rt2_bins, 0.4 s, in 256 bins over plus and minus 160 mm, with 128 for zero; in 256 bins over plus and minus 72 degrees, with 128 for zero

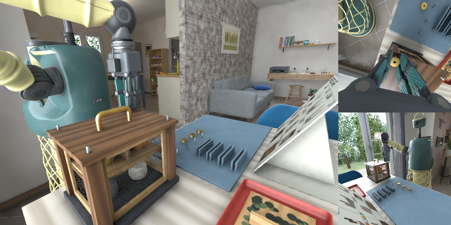R 616 -190 215, 1 0 -100, 100 -9 1, 21. Base. Camera 970 -545 328, -49 82 -29, 86 50 -3

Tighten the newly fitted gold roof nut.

0 128 128 128 129 128 46 228 128 128 128
